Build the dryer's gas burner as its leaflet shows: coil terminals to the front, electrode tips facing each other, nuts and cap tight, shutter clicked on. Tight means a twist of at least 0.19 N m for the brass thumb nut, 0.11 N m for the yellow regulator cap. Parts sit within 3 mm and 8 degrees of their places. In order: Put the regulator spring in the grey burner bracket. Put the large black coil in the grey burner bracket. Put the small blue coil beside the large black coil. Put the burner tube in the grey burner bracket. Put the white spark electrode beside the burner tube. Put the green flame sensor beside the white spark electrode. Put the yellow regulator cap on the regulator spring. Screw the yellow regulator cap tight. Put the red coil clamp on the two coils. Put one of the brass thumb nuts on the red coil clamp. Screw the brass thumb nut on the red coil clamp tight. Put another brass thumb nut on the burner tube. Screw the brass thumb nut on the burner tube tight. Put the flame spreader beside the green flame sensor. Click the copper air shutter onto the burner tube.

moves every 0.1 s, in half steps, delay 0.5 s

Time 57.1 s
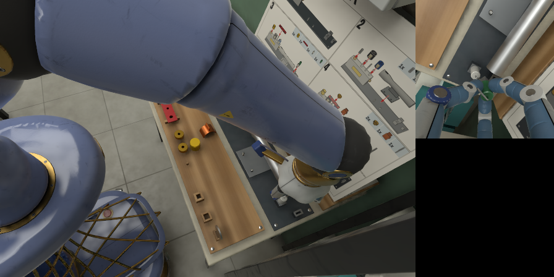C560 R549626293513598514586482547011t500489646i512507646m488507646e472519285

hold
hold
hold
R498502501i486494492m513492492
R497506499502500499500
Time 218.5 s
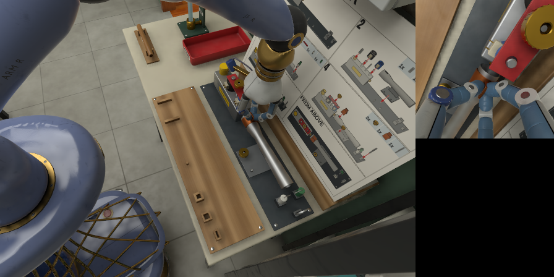C560 R532631344496600498593505537000t500491646i505505645m494505644e471526317

R500512500
R498506501
R499502503
R501496502
hold
hold
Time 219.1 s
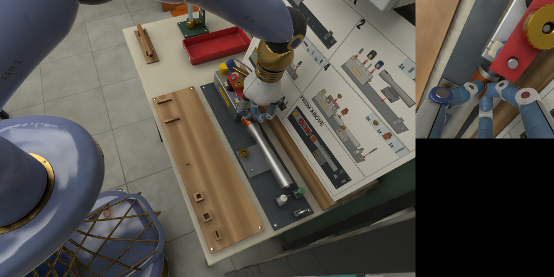C560 R532632344496600498593504537000t500491646i505505644m494505644e472527317

Rt500512493i488492492m511492492
Rt500504498i496497498m504497498
Rt500499500i501500500m499500500
Rt500499500i501501500m499501500
R498498501t500499500i502501500m499501500
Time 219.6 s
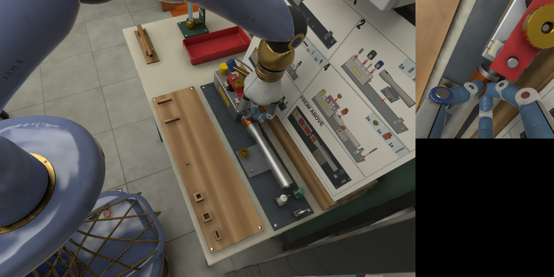C560 R532631344496600498593505537002t500490647i506506645m494506645e471526317

Rt500499499m498501499
Rt500497499i502501499
Ri502501499
Rt500498500
hold
R500496500502500499500t500496500i504502501m496502501
R499476498503500493500t500491500i510504502m490505502
R496452498506500484500t500486500i515507502m484508502
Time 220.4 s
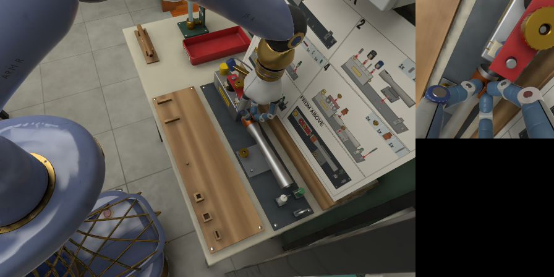C560 R532631344496600498593505537008t500486646i508507645m491507644e471526317

R488430493514500467500t500483501i518509502m481509502
R479420487521500448500t500485500i516508501m485508501
R466418477526500437500
R455424472526500435500m495503500
R448434465524500436500
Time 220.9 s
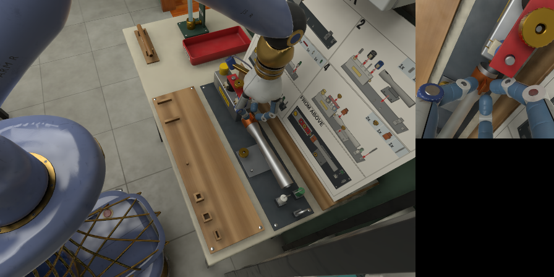C560 R532628344499600500593501537021t500480646i514510645m485510645e470524316

R442442464522500440500m499500500
R450454468518500452500
R466468477516500466500
R484486487507500481500
hold
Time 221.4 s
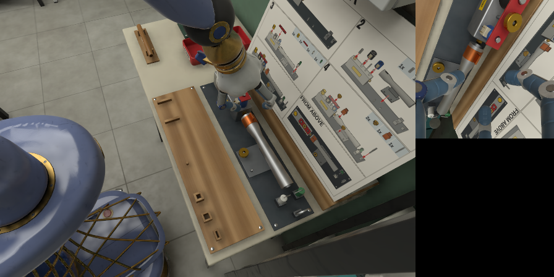C560 R524606339551583521577445531059t500462646i533519647m468519647e439497303

hold
hold
R500500500
hold
hold
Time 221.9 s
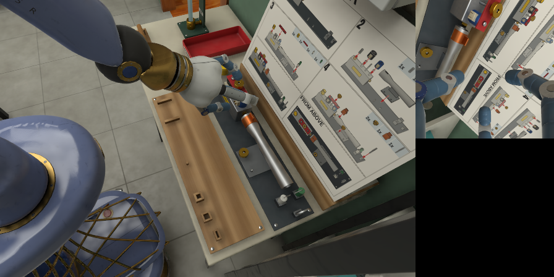C560 R517598334571564529559423524060t500462646i533519647m467519647e427492299

hold
hold
hold
hold
hold
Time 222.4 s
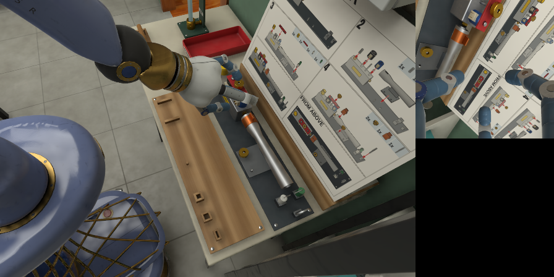C560 R517598334571564529559423524060t500462646i533519647m467519647e427492299

hold
hold
hold
hold
hold
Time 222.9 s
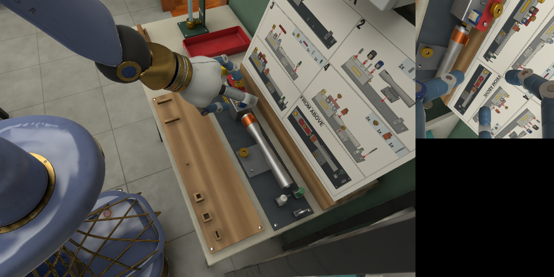C560 R517598334571564529559423524060t500462646i533519647m467519647e427492299

done
